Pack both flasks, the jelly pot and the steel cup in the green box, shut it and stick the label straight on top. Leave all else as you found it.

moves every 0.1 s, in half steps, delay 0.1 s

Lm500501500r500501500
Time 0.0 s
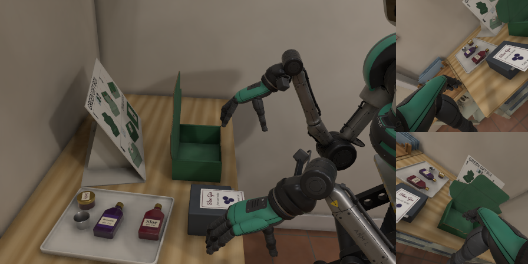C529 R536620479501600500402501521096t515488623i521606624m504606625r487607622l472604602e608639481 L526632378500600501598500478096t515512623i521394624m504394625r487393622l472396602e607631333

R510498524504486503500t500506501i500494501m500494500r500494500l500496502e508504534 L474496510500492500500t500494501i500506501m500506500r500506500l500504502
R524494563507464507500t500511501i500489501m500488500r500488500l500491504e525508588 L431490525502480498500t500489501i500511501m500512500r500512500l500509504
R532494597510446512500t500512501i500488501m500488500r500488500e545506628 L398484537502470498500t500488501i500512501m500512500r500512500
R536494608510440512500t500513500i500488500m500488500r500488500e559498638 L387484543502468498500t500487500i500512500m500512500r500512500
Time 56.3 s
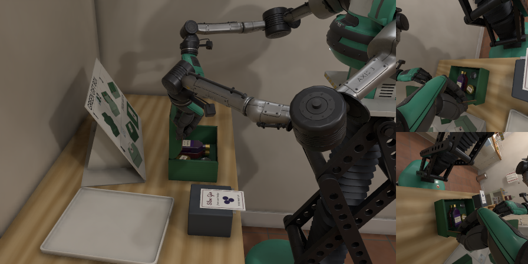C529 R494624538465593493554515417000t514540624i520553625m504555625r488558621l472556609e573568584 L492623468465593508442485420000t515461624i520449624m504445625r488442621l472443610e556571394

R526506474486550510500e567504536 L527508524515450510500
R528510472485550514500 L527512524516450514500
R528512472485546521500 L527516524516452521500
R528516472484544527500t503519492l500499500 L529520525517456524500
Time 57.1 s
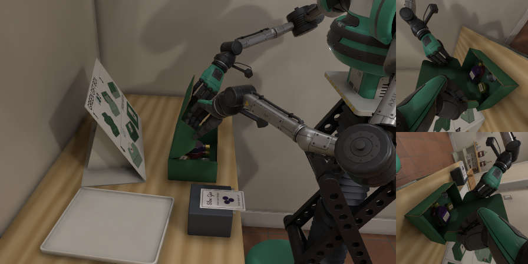C529 R505629529438578506489499401000t514541624i520553625m504555625r488557620l472556609e603569596 L504628478438578498506502400000t515461624i520449625m504446625r488443621l472443609e584588386

R532546489495510551500 L533550508509488551500
R531552494498506554500 L530554504506494554500
R527558499502504553500 L527558501502498553500
R523558500503502551500 L525558500499500552500t503483494
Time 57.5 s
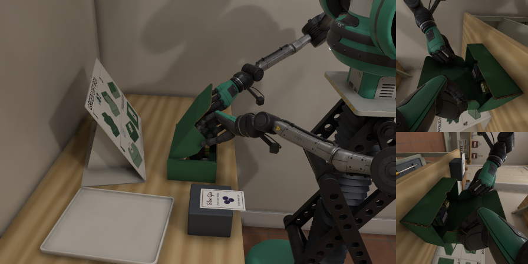C529 R510635527418556506485489402000t514541624i520553625m504554624r488557620l472555609e616577591 L509635479417556497511511401000t515461624i520448625m504446625r488444620l472444609e603596393

R516550500504502540500 L520552499499500542500
R513538501503502528500 L516540500499500527500
R506522500502502516500 L511524501498498515500
L504512501500498506500
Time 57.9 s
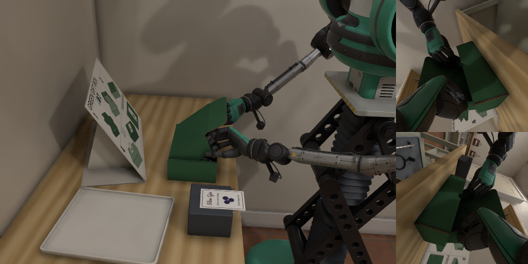C529 R513643527405531508487486402000t514541624i520553625m504555625r488557620l472556610e622584583 L512643479405531497508514401000t515461624i520448625m504446625r488444620l473445609e625601413

hold
hold
Rt503518493i500487495l500498499 Lt502484494
Lt501492497i500505498m500502499
Lt500501500i500499500m500499500
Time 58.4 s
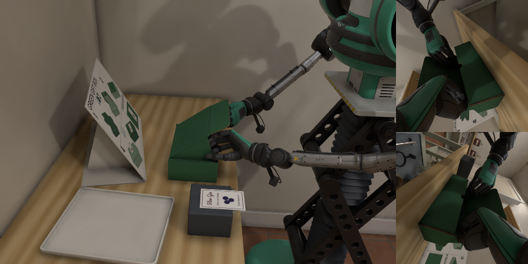C529 R514644527404528508487486402000t515541624i520553626m504555625r488557620l472555609e623585581 L512644479404528496508514401000t515461624i520448625m504446625r488444620l473445609e627601417

Lr500499500l500499500
L502500499
L510498499498502501500t501500500i500499500m500499500r500498500l500498500
L522494498498506501500t501501500i500498500m500497500r500497500l500497500
L544490493498510501500t501507499i500490500m500492500r500491501l500493500
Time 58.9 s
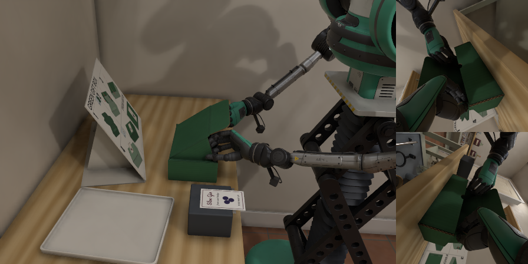C529 R514644527404528508487486402000t515541624i521553626m504555625r488557620l472555609e623585581 L513644479404528496508514401003t515464624i520447625m504445625r488443620l473444609e627601417

L556486485500512500500t500508499m500492500l500492500
L545484465504506491500t500508499i500492500r499496501l500493500
L520482443509498479500t500503501m500497501
L487482419517488464500t500505501i501493501m500493501r500495500l500492500
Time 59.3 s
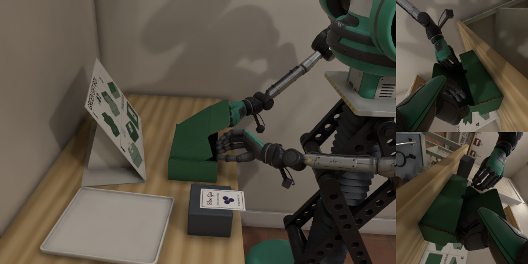C529 R514644527404528508487486402000t515541624i521553626m504555625r488557620l472555609e622585581 L523641475405532502503515401021t515473624i520437625m504437625r488435622l473434609e632596402

L464484404523480453500t500509501i501488501m500488501r500489500l500488500
L450482406525474448500t500514500i500484500m500484500r500488500l500485500
L446480423525472446500t500517500i500483500m500483500r500486500l500483500
L443478457523468446500t500518500i500483500m500483500r500484500l500486499
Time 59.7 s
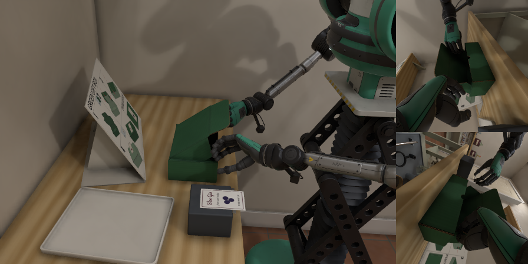C529 R514644527404528508487486402000t515541624i521553626m504555625r488557620l472555609e623585581 L518640458418557499519525405041t515481625i521425626m504425626r488425622l473422609e622590384

L440476491521468447500t500518500i500483500m500483500r500481500l500488497
L434474532521466447500t500513500i500487500m500487500r500485500l499490496e408516527
L430472562519464447500r500491500e408540568
L430470587519464447500
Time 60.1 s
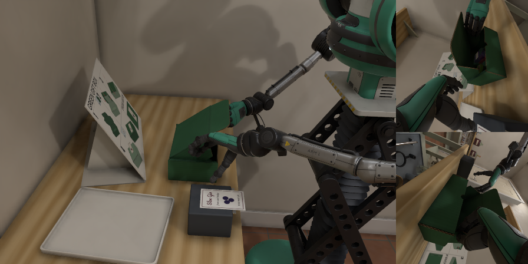C529 R514644527404528508487486402000t515541624i521553626m504555625r488557620l472555609e623585581 L507636454445583495549527417085t515503625i521403626m504404626r487404622l473404607e603587378

L430468595517464448500
L429468598517464448500
L430470595518464450500
L437476589520464449500e400476615
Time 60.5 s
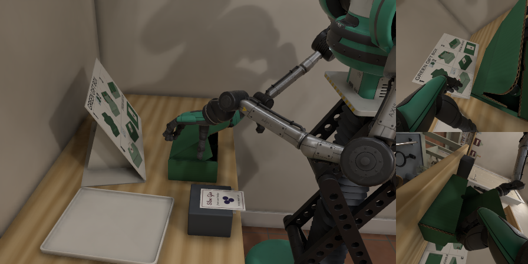C529 R514644527404528508487486402000t515541624i521553626m504555625r488557620l472555609e623585581 L494631473480598497575513436090t515505625i521401626m504401626r487401622l472401605e583594401

L445484583520464449500e399452587
L456494568522466449500e408440558
L466504552524466450500e432446547
Rt503517493m500494497l500499500 L483516538526466452500e462466545
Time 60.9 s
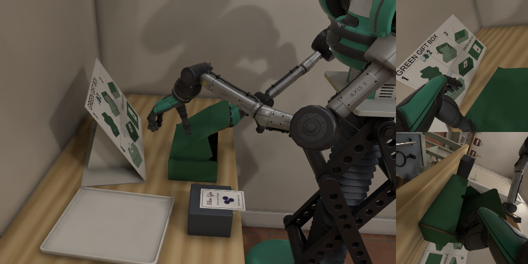C529 R514644527404528508487486402000t515541624i521553626m504555625r488557620l472555609e623585581 L484628490516598511589490456090t515505625i521401626m504401626r487401622l472401605e562586420

L498526530527466454500e483480544
L506534523529466453500
L508534523531468452500
L510538522530468451500e486482526
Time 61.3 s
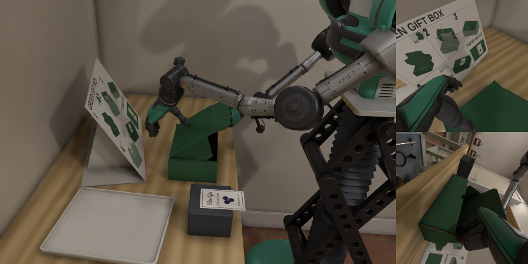C529 R514644527404528508487486402000t515541624i521553626m504554624r488557620l472555609e623585581 L483632499545581539589463475090t515505625i521401626m504401626r487401622l472401605e556580430

L508536523529468453500e478474518
L508536521527468454500e477468521
L508532521526470458500e477462531
L508526514518478468500e480462534
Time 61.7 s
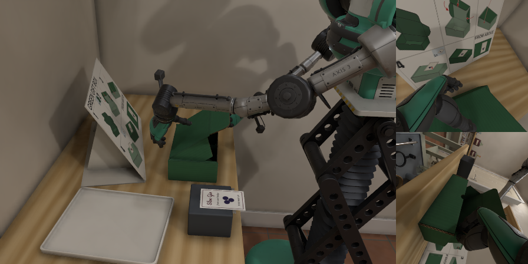C529 R514644527404528508487486402000t515541624i521553626m504554624r488557620l472555609e623585582 L485638504555556561579441482090t515505625i521401626m504401626r487401622l472401605e552576434

L504516509511484478500
L503508503506492490500
hold
hold
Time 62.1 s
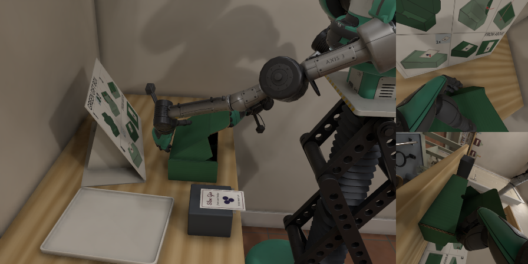C529 R514644527404528508487486402000t515541624i521553626m504554624r488557620l472555609e623585581 L486641507555540573570430485090t515505625i521401626m504401626r487401622l472401605e549569440

hold
hold
R498500501t502509497i500493497m500497498 L500498500
Rt500499500i500499500m500499500l500501500
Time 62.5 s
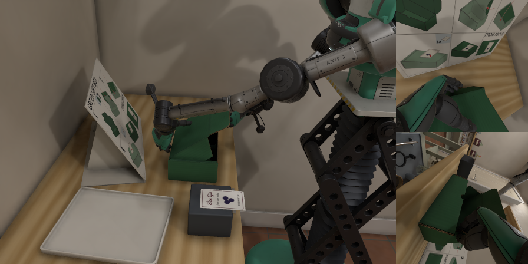C529 R514644527404528508487486402000t515541624i521553626m504554624r488557620l472555609e623585581 L486641506555540573570430485090t515505625i521401626m504401626r487401622l472401605e549570439

Ri500501500m500501500r500501500 L501496498499500498500
Rt500499500i500502500m500502500r500502500l500502500 L503494495e503512479
Rt500499500i500503500m500503500r500503500l500503500e505504495 Le503512479
Rt501498500i500504500m500503500r500504500l500503500e516510483 L503498497
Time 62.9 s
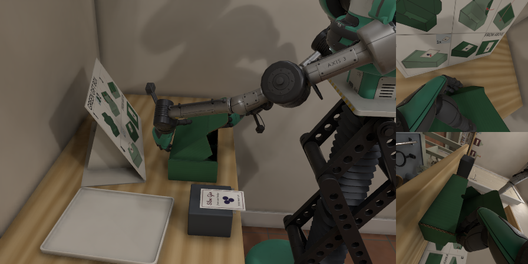C529 R513644527404528508487486402003t514538624i521554626m504556624r488558620l472557609e622585581 L487640506556540573570430485090t515505625i521401626m504401626r487401622l472401605e550571437

Rt501494500i500508500m500506501r500506501l500507500e524516473
R502498499t501494500i500506500e523516471
R502500499t501494500r500502501e521514472
Rr500499500e521514472 Lt499501499
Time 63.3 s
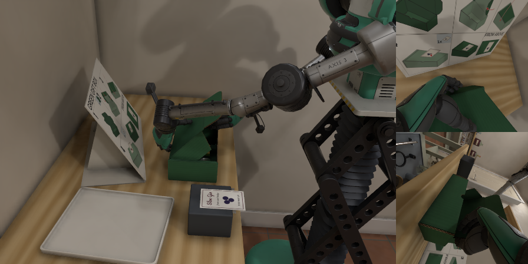C529 R513644527404528508487486402016t515531624i521562626m504562625r488564621l472564609e626588577 L487640506556540573570430485090t516505625i521401626m504401626r487401622l472401605e550572435

Rt500501500e519514470
Re518516468
Re518514466 L500500500
R506498498499500496500t500499500i500502500m500502500r500502500l500502500e518508475 L500500500
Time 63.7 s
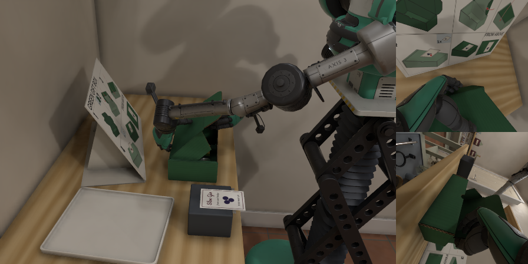C529 R513644527404528508487486402017t515531624i521562626m504562626r488563621l472565609e630591571 L487640506556539573570430485090t515506624i521401626m504401626r487401622l472401605e550572436

R517498495499502490500 L500498500
R534494489501504481500
R553490482500510469500
R561482471495516458500 Lt500499501
